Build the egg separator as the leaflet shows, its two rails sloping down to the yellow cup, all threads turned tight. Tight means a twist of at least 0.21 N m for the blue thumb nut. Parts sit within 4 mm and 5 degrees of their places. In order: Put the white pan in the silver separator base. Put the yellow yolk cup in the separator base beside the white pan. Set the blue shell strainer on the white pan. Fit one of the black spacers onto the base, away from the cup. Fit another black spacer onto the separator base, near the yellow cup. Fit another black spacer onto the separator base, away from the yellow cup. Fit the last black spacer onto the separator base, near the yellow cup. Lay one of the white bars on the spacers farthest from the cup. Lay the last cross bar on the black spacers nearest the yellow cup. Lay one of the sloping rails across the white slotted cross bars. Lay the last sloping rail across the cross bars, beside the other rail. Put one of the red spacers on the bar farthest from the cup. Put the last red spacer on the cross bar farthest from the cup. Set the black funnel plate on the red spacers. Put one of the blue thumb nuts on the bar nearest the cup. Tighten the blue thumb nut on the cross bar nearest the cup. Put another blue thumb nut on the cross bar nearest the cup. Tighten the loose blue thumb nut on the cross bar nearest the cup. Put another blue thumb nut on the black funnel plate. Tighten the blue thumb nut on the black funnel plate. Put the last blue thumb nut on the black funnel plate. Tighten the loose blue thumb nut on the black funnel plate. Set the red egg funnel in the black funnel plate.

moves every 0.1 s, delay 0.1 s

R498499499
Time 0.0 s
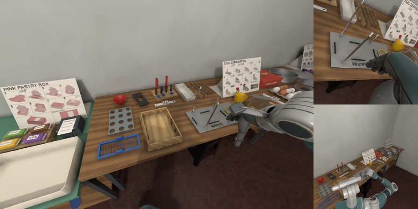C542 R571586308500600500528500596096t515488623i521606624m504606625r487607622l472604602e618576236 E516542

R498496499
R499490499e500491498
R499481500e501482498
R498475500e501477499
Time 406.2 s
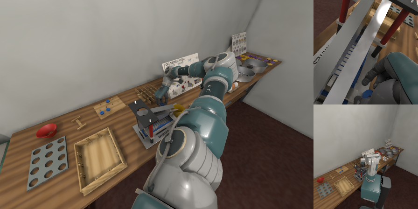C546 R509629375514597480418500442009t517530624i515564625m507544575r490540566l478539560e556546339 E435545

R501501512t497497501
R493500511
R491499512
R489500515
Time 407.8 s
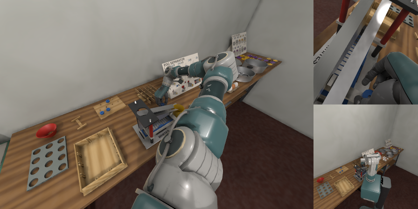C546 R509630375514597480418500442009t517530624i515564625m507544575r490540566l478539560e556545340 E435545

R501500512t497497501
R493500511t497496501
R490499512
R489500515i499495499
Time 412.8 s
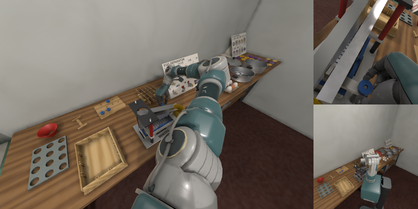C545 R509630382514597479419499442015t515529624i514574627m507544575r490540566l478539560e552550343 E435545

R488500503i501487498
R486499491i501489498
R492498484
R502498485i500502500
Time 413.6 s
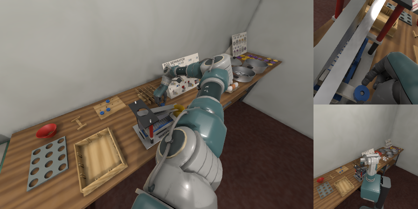C546 R507630377514597480418500442017t510522625i515564626m507544575r490540566l478539560e554548340 E435545

R512500495t507511499
R515500506t504508499
R509500512t499500500
R499500511t497497500
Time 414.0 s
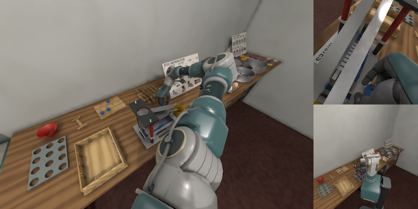C546 R512630377514597480418500442006t519533624i515565626m507544575r490540566l478539560e555546340 E435545

R492500511
R490500513t498498500
R490500515i499493498
R491500513i499489498
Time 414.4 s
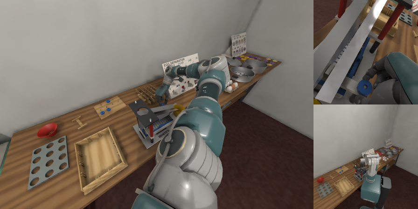C545 R509630382514597479419499442014t516529624i515573627m507544575r490540566l478539560e552550343 E435545

R489500503i500488497
R486499492i501489498
R492498485
R501498485i499500500
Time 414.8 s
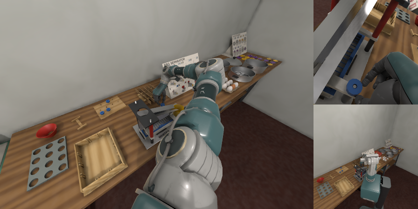C546 R504631381514597480418500442008t515528624i516560624m507544575r490540566l478539560e550552343 E435545

R507499486i499504501
R508500485t505503500i499505501
R509500484t507506500
R509500485t508509499
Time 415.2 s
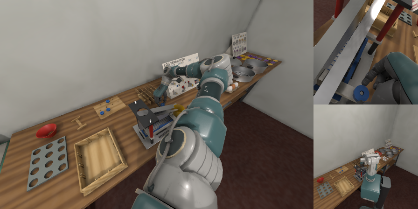C546 R507630377514597480418500442017t510522625i515564625m507544575r490540566l478539560e553548341 E435545

R512500495t507511499
R515500506t504509499
R509500512t499501500
R499500511t497497500
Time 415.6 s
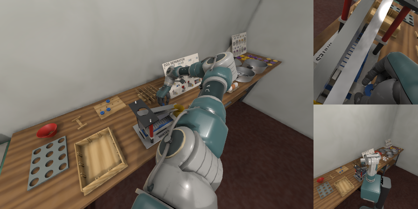C546 R512630377514597480418500442006t519533624i515565625m507544575r490540566l478539560e555546340 E435545

R492500511
R490500513i499496499
R491500515i499492499
R492500513i500489498
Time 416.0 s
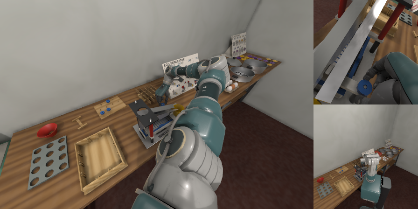C545 R509631382514597479419499442014t516529624i515573626m507544575r490540566l478539560e552550343 E435545

R489500503i501487498
R486499492i501489498
R491498485i501492498
R501498485i500501500
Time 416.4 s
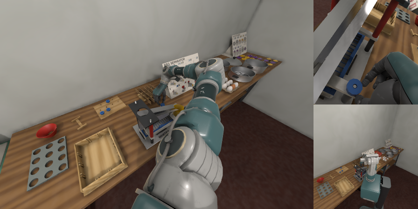C546 R504631381514597480418500442008t515529624i516560625m507544575r490540566l478539560e550552343 E435545

R507499486i499504501
R509500485i499505501
R509500484t507506500
R509500485t508509500
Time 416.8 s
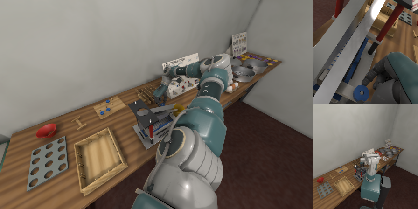C546 R507630377514597480418500442016t510522625i515563625m507544575r490540566l478539560e553548341 E435545

R512500495t507510499
R514500506t504509499
R509500512t499501499
R499500511t497498500
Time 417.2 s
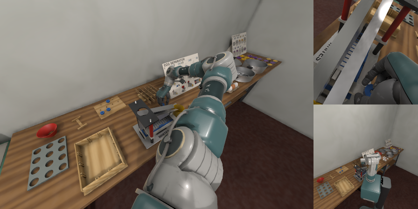C546 R511631377514597480418500442006t518532624i515565625m507544575r490540566l478539560e555546340 E435545

R493500511t497496500i500499500
R490500514
R490500516i499493499
R491501513i500489498
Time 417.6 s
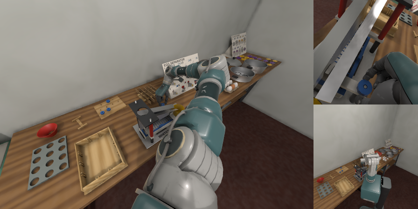C545 R509631382514597479419499442015t515529624i515574627m507544575r490540566l478539560e552550343 E435545

R488500502i501487498
R486499491i501489498
R492498485i500493498
R501498485i500501500
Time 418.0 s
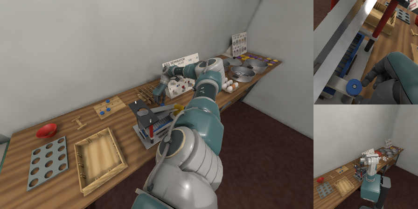C546 R504631381514597480418500442009t515528624i516560625m507544575r490540566l478539560e550552343 E435545

R507499486i499505501
R509500485t505504500e509497495
R509500484t508507500e509498495
R509500485t508509500e506495496
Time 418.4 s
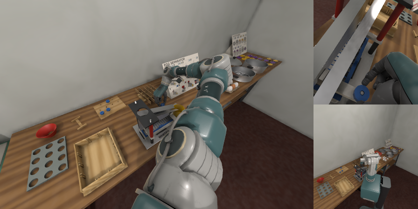C546 R507630377514597480418500442017t510522625i515564625m507544575r490540566l478539560e553548341 E435545

R512500495t507511499
R515500506t503509499
R508500512t499500500
R499500511t497497500
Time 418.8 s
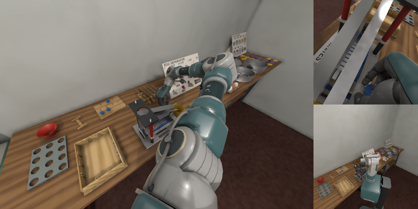C546 R512630377514597480418500442006t518533624i515564625m507544575r490540566l478539560e555546340 E435545

R494499509
R494499509
R496500508t499499500i499494499
Ri499491498
